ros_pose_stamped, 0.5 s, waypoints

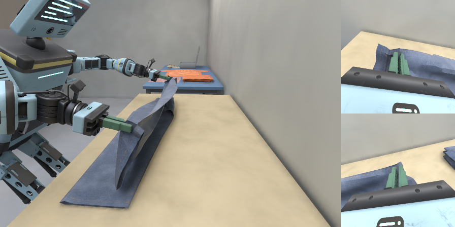R 631 -372 197, 97 2 -25, 2 -100 0, 6. L 656 459 183, 96 -10 -25, -10 -99 0, 4. Base. Camera 787 -834 405, -9 94 -34, 100 9 -1
right_pose: {position: {x: 0.6307, y: -0.3721, z: 0.1973}, orientation: {x: -0.791, y: -0.007, z: -0.612, w: 0.006}}
right_gripper: {position: 0.0058}
left_pose: {position: {x: 0.6561, y: 0.4595, z: 0.1829}, orientation: {x: 0.789, y: -0.040, z: 0.612, w: 0.032}}
left_gripper: {position: 0.0045}
base: {forward: 0.0000, left: 0.0000, turn_left: 0.000}

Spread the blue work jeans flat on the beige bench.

right_pose: {position: {x: 0.6983, y: -0.3749, z: 0.2011}, orientation: {x: -0.768, y: -0.006, z: -0.640, w: 0.007}}
right_gripper: {position: 0.0034}
left_pose: {position: {x: 0.7096, y: 0.4611, z: 0.1897}, orientation: {x: 0.767, y: -0.024, z: 0.641, w: 0.021}}
left_gripper: {position: 0.0000}
base: {forward: 0.0002, left: 0.0000, turn_left: 0.000}
